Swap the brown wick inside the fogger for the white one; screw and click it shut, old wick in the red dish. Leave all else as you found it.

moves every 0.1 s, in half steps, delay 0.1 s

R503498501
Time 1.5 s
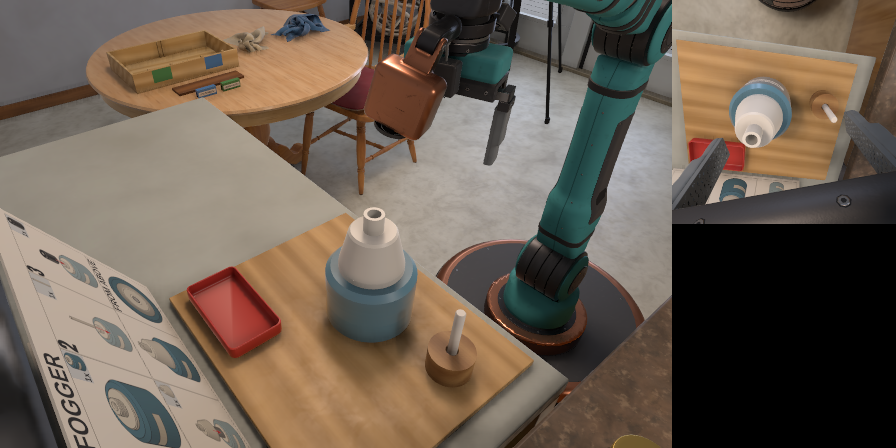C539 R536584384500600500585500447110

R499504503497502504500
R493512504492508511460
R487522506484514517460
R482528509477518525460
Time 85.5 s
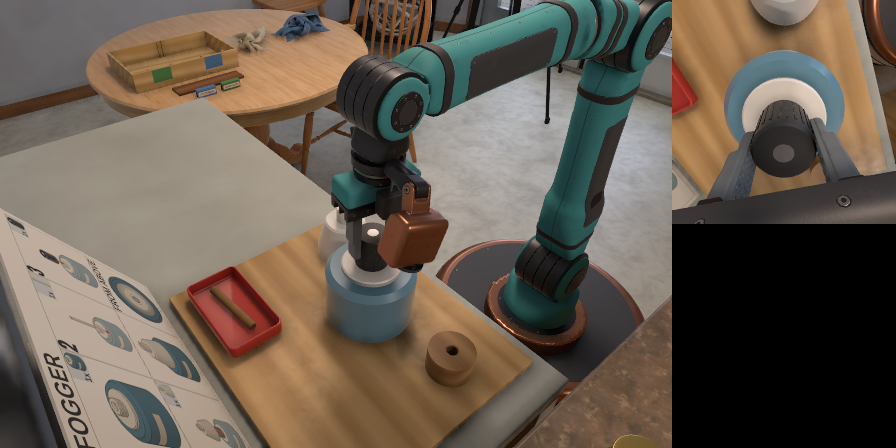C539 R515625382500600500591500541049

R503498501500628500500
R503498501500632500500
R503498501500632500500
R503498501500632500500
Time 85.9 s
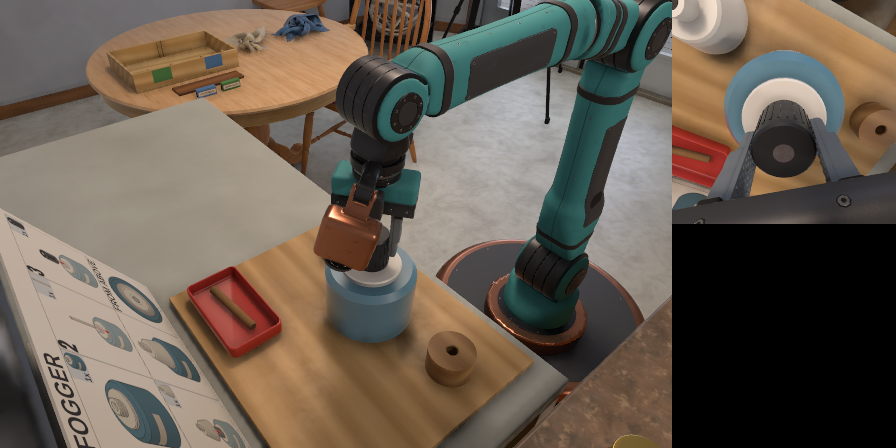C539 R515625382500600500594500465049

R503498501500634500500
R504498500498634501500
R504498500498634501500
R504498500498632501500
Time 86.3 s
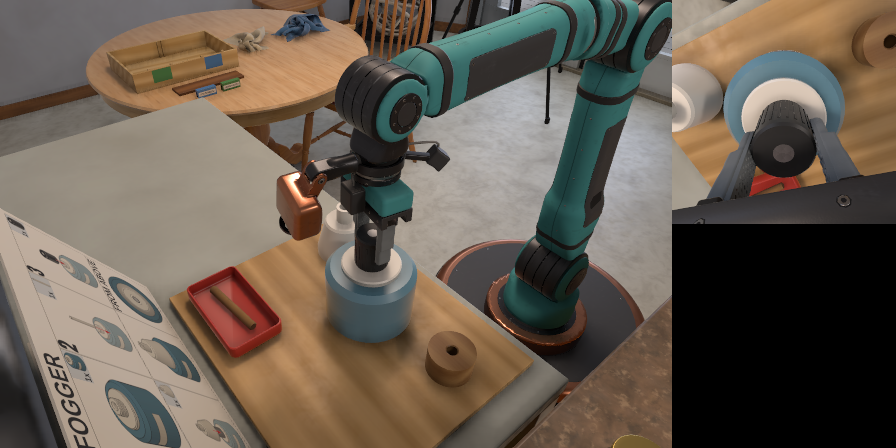C539 R515625382500600500527500404049

R504498498498632501500
R504498498498632501500
R504498498498634501500
R504498498498634501500
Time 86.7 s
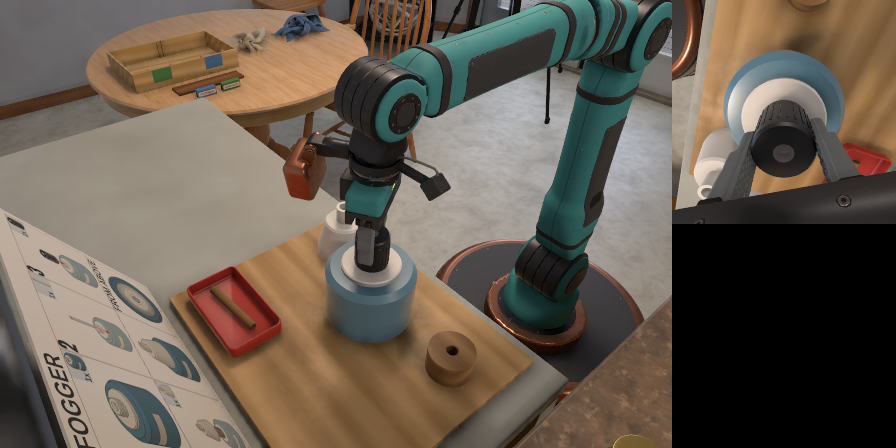C539 R515625382500600500447501415049

R504498498498632501500
R504498498498632501500
R504498498499632503500
R504498498499626503500
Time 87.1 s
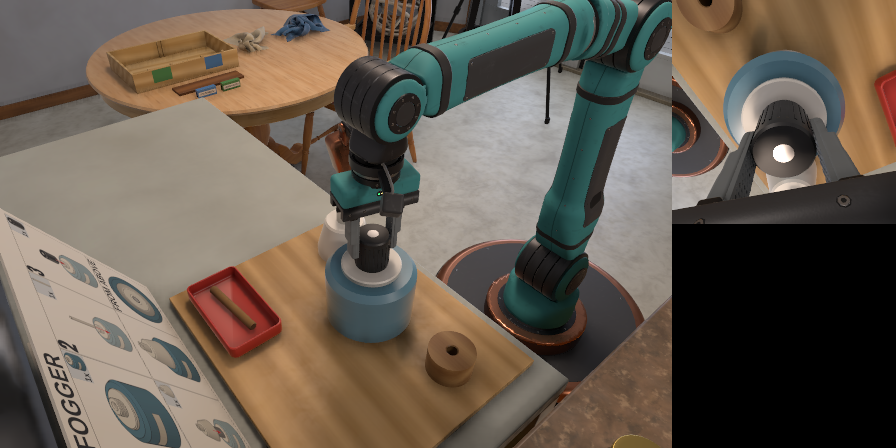C539 R515625382501600500404501472049

R503498496499610503500
R501498497501588502500
R501498497501564502500
R502496499501544502500
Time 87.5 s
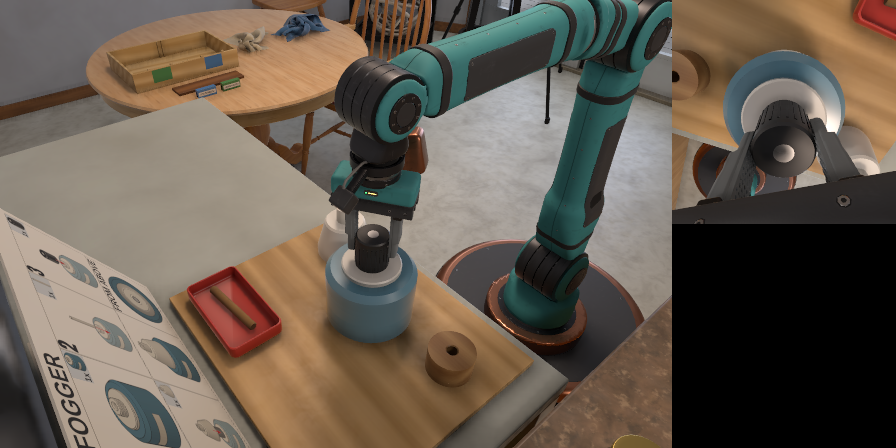C539 R516625382500600500407500536049

R502496499501530502500
R502496499500520500500
hold
R501496502
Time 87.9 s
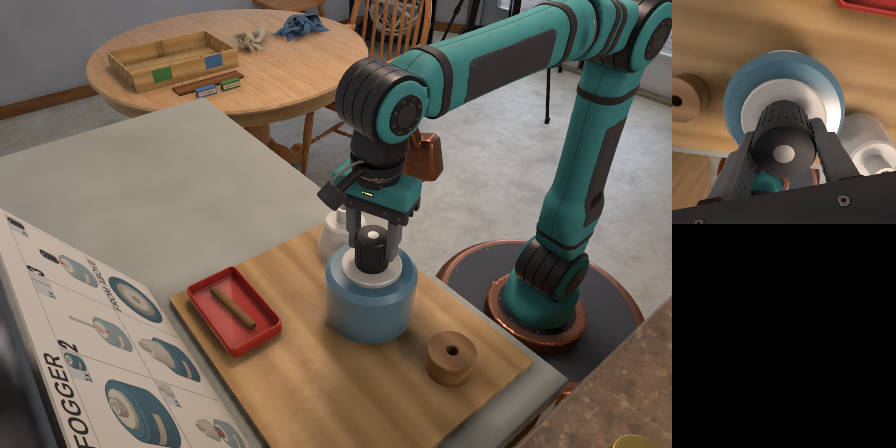C539 R516625382500600500414500551049

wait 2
R501496502498504501521
hold
R504496503500502500500
R503498501
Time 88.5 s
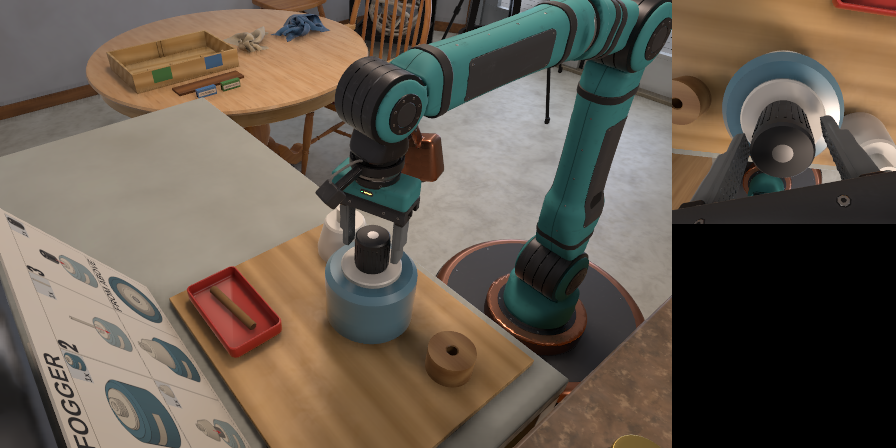C539 R515625382500600500415500553070

R503492501
R503478501
R503466505498498501500
R503460510499496503500
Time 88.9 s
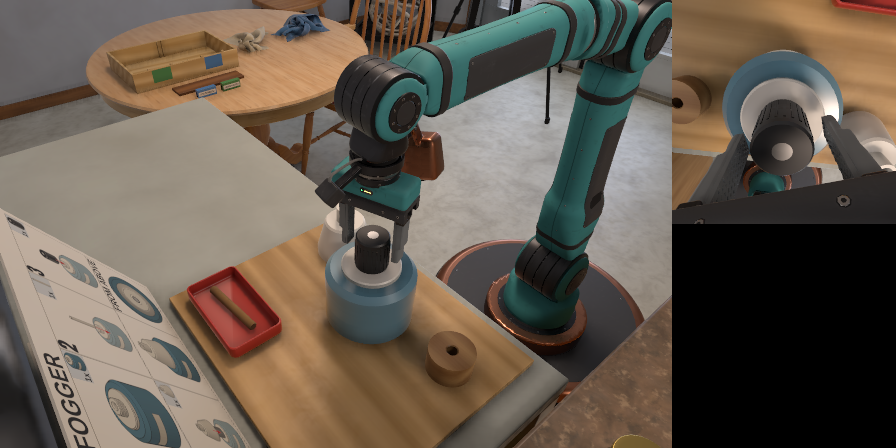C539 R515624382500600500415500553070

R503464523498480505500
R505474540496458509500
R506484553495434516490
R506490560493416521500
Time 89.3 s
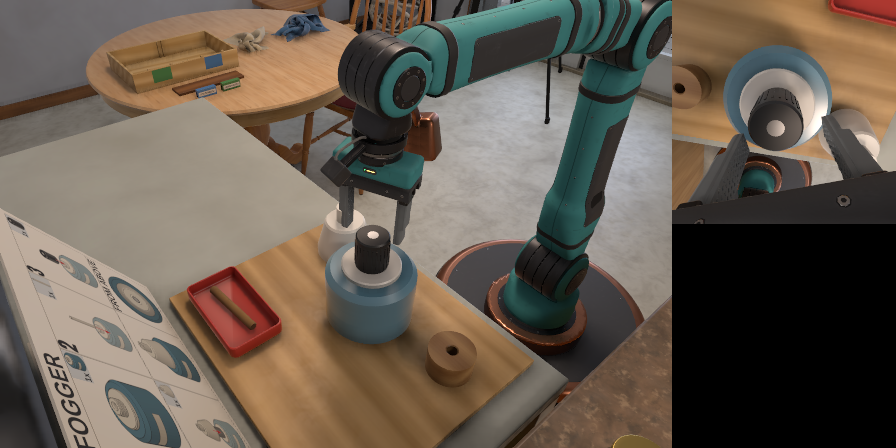C539 R515618385498600499410499543070

R505496558496406527500
R504500556499402530500
R503504555505402533500
R503506555509402536500
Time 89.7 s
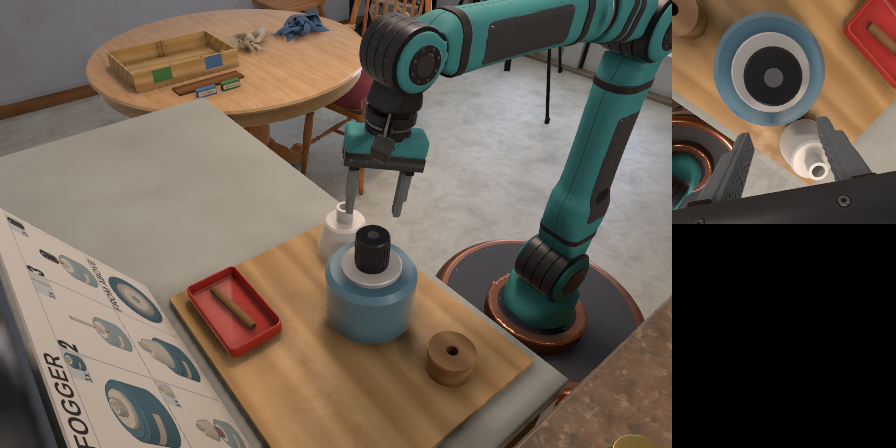C539 R516617396486599491402485489060

R503510555513404538500
R503514555515406539500
R503516555521408541500
R502518553526408543500
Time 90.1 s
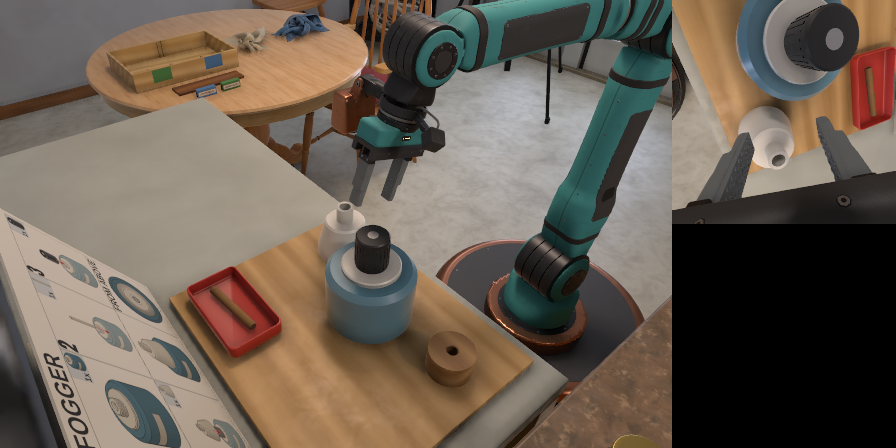C539 R516620406470594484437468429060

R502518553529410544500
R502520553533412544500
R504520552536416545500
R502520548539422545500
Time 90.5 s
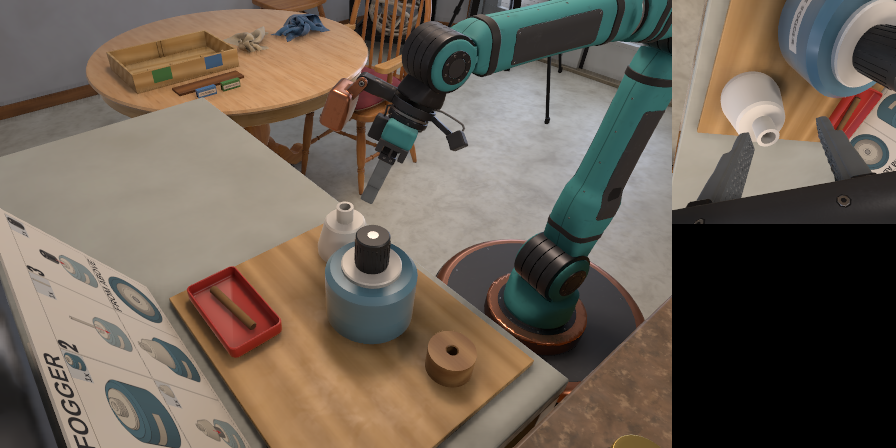C539 R516623414458589480486472405060

R503516541535434538500
R502510530528452529500
R501506520517472516500
hold
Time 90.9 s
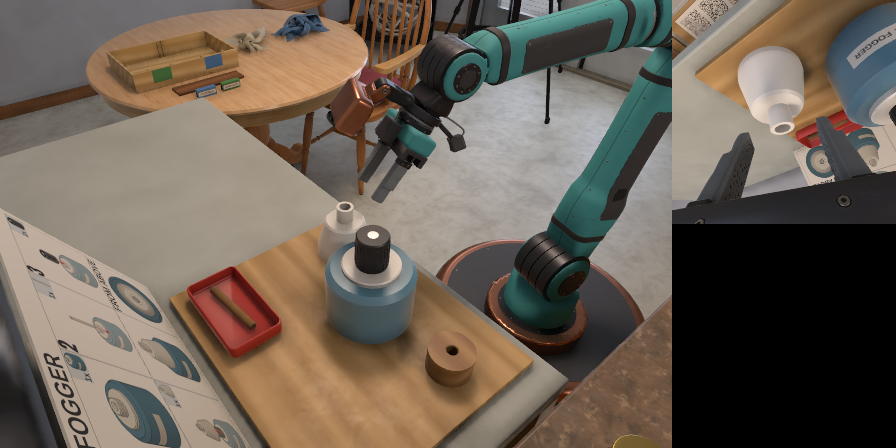C539 R516627422446581478535498406060

R500500504502496504500
hold
hold
hold
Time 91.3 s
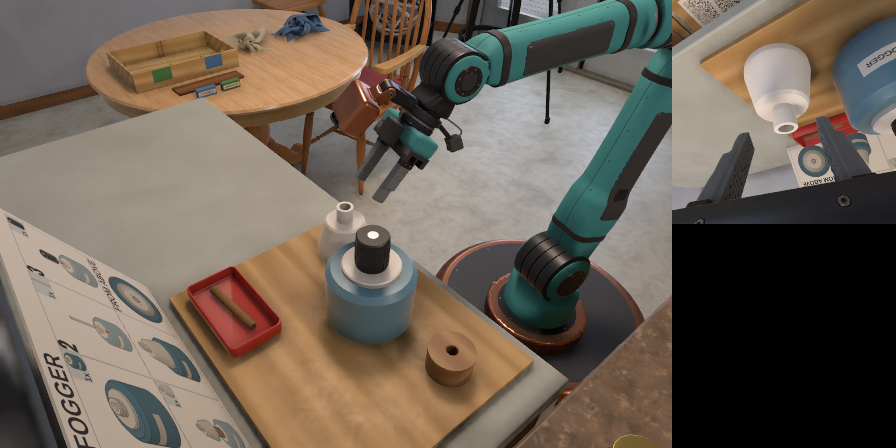C539 R516627423445580478538500407060

R496504500
R487514496
R470530490
R459540485
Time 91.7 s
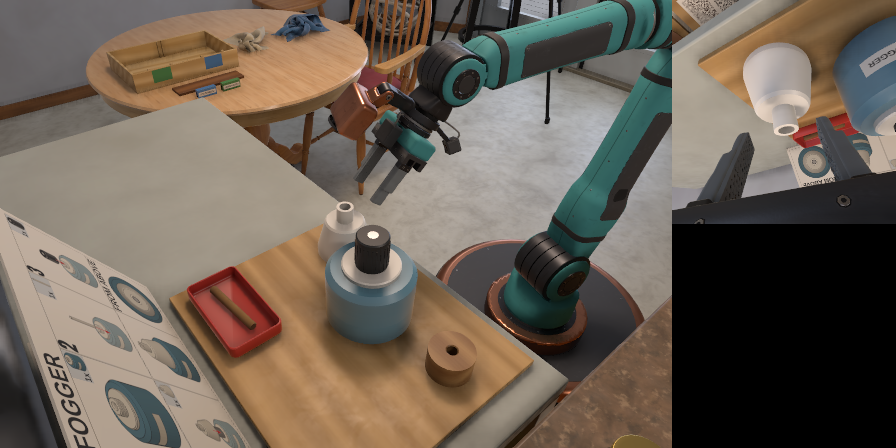C539 R514629422445580478538500407060

R456540484
R461536486
R472526489
R479520493
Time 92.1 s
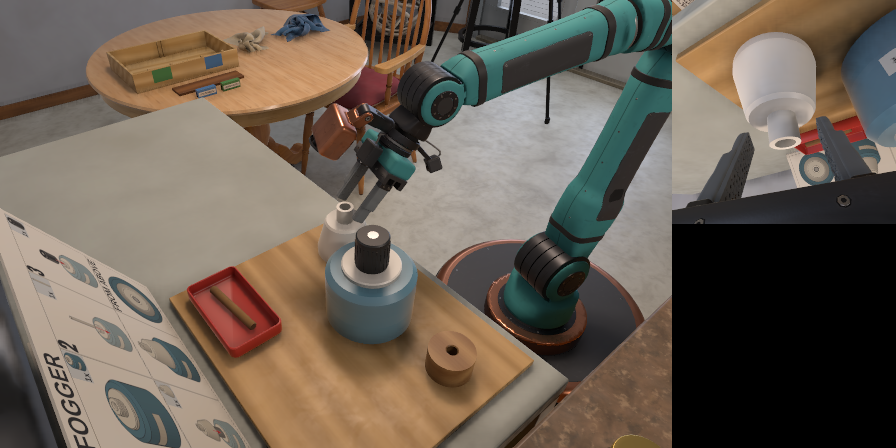C539 R506637419445581478538500407060

R489510496
hold
hold
R503498501500500500460
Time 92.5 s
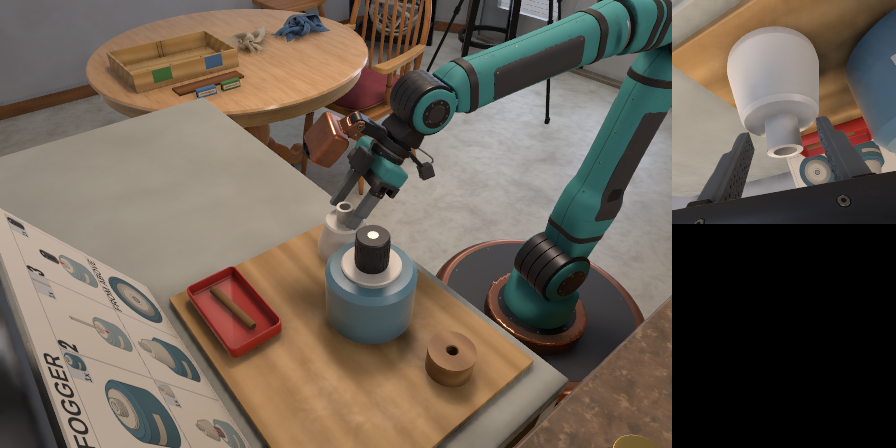C539 R505638419445580478538500407060

R500498500500500500460
R500498500500500500460
R501498502500500500470
hold
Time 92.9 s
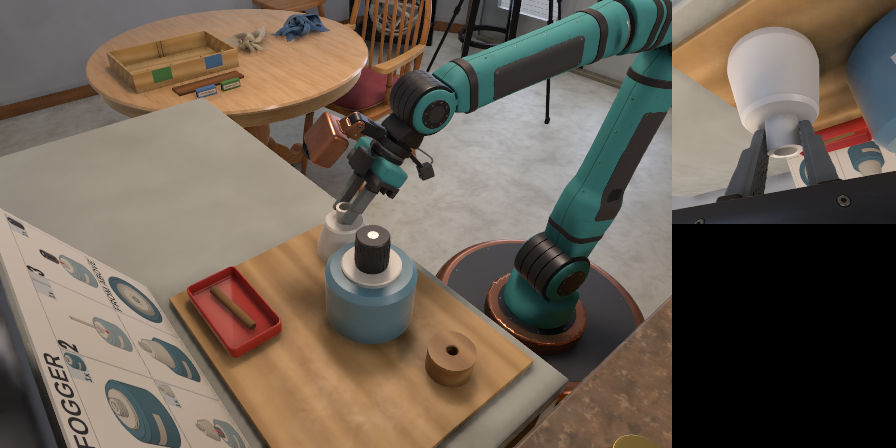C539 R504638419445581478538500407029

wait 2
R503486501
R503470501
R502440499
R503414496500498500500
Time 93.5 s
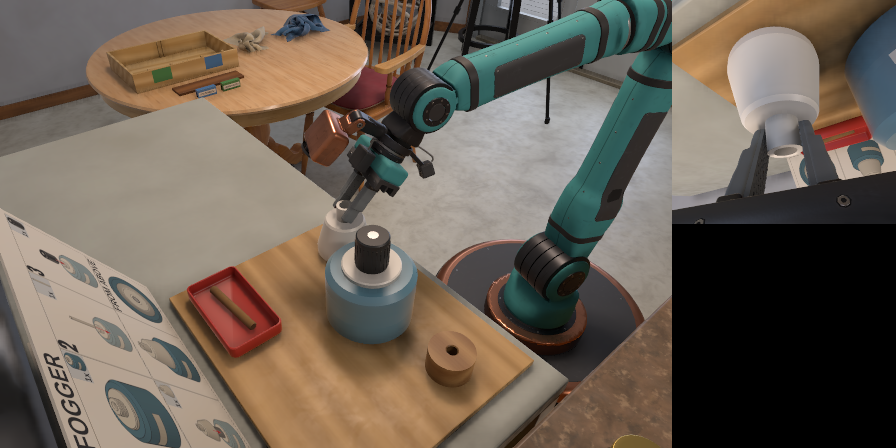C539 R505635419445581478538500407029

R504392489500494500500
R506382481500490500500
R510380470500486500500
R513382460498484501500
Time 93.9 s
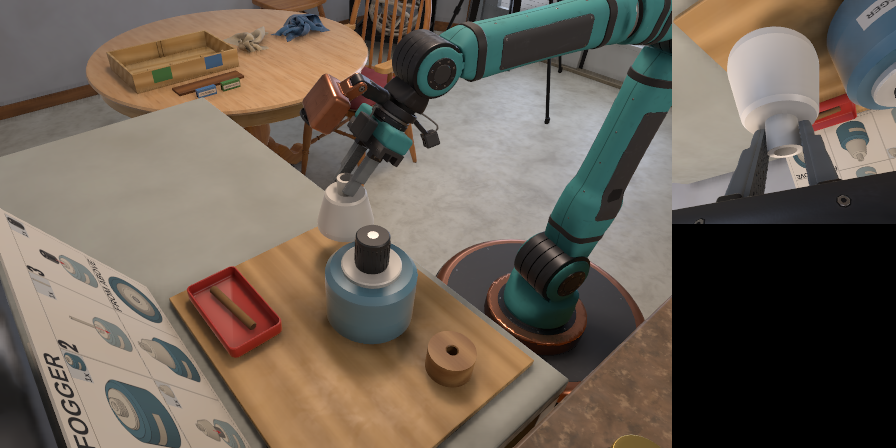C539 R505617416446581476541500409029

R517388444498484501500
R519394432498484501500
R523406417500484500500
R526420409498484501500
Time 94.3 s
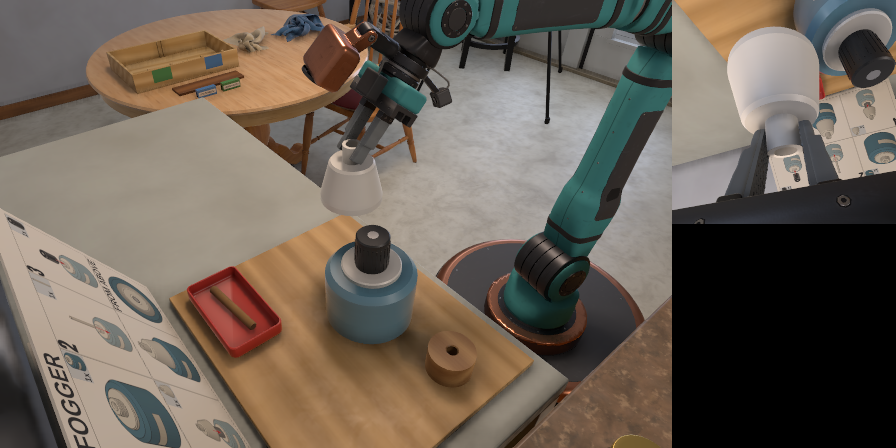C539 R507599408448581471549500413029

R528446401498484501500
R527472399497486499500
R525498411499490498500
R519518432499494498500
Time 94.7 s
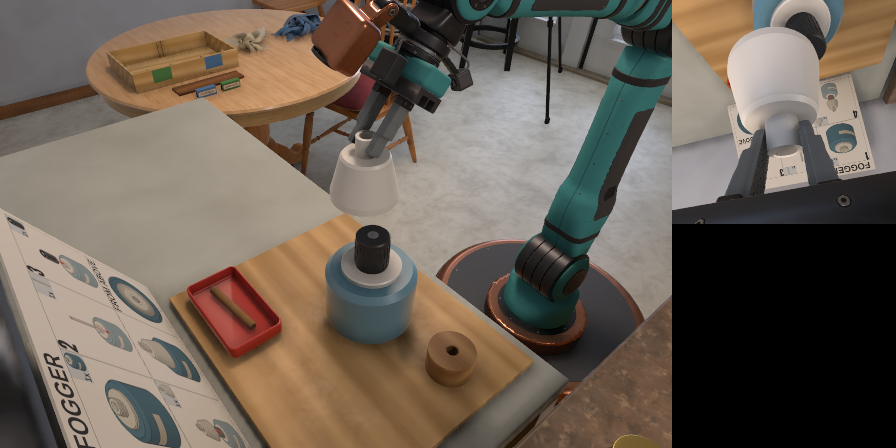C539 R512589390451581466557500418029

R513530460498496501500
R507528483498498501500
R504518496
hold
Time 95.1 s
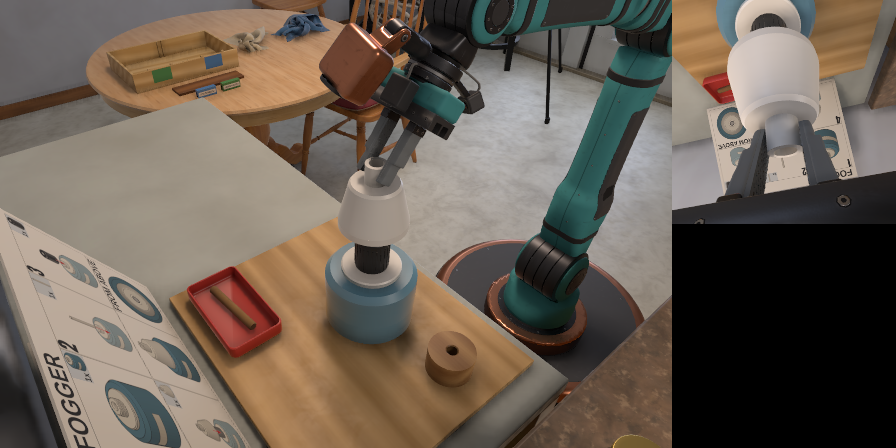C539 R514593381452580465559500420029

hold
hold
R501504502
R501512502
R501520502
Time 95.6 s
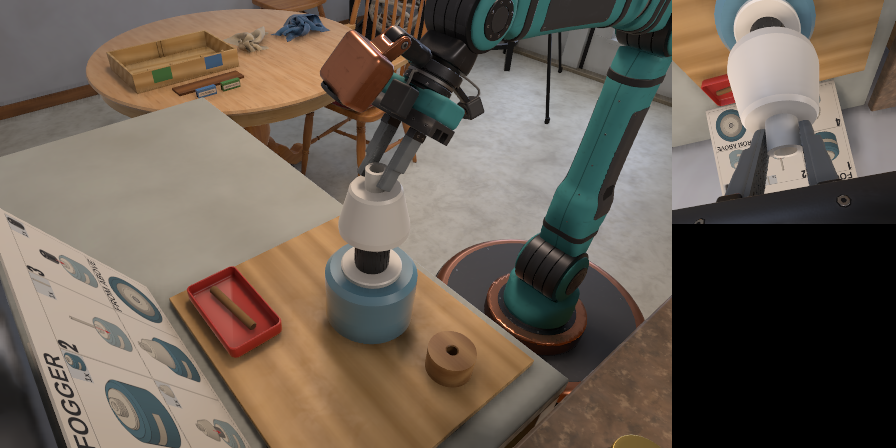C539 R514595381453581465560500420029

R504522503
R504530503
R503538501
R500552500
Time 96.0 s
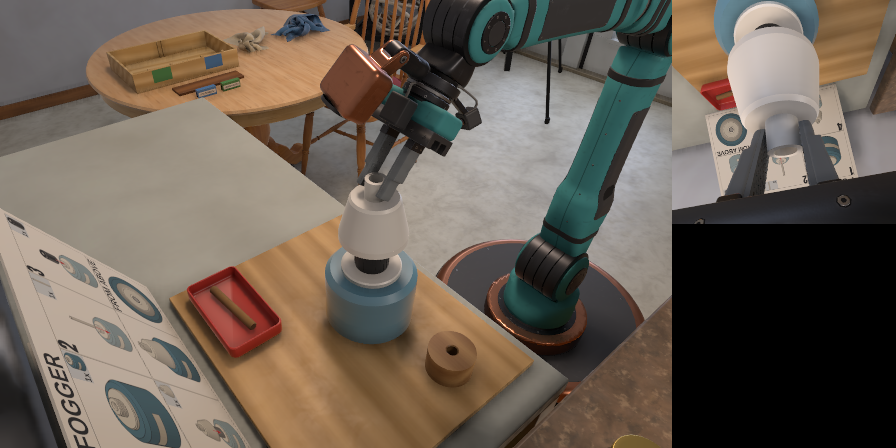C539 R514600381452581465559500420029

R501564502
R501558502
R504544503
R503530501
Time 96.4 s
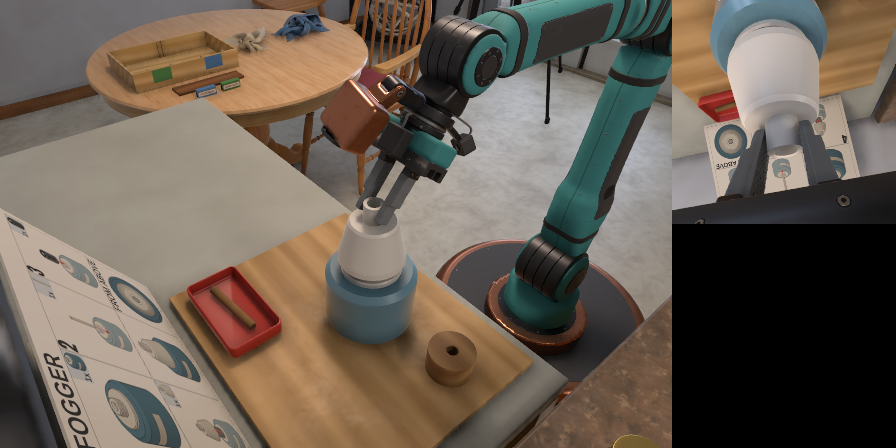C539 R514609381452580465559500420029

R500522500
R499518498
R497520499
hold
